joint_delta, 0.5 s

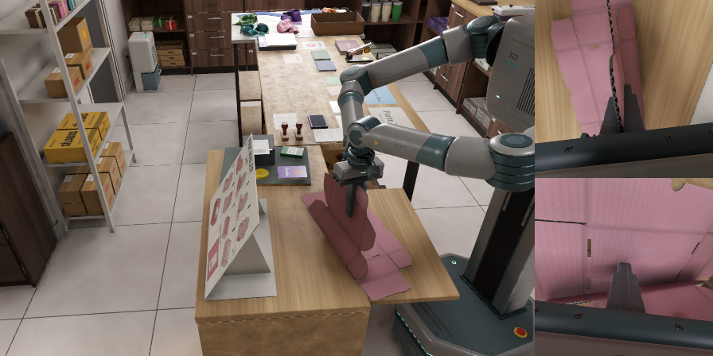R joints 63 30 -86 96 56 -56 70, 650 -33 18, 30 37 -88, -7 93 37, 0. L joints 86 17 -97 81 85 -80 -24, 670 41 129, 4 -1 -100, 100 1 4, 3. Torso joints 819. Base. Camera 1200 866 938, -26 -77 -58, -94 33 -1

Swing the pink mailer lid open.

R492494494486498504497501 L512440508317541482371497 T498 B500500500
